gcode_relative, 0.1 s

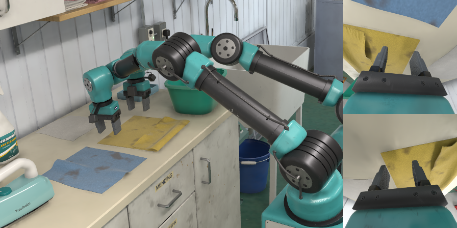R 805 -51 953, -5 4 -100, -99 -17 4, 55. L 765 172 953, -2 -13 -99, 99 16 -4, 55. Camera -382 1383 1635, 54 -76 -36, -83 -56 -7

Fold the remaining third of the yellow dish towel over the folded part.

T1 G91 G1 X2.7 Y0.4 Z0.3 A0.2 B-0.3 C0.1 S55.4
T2 G91 G1 X1.8 Y0.2 Z0.3
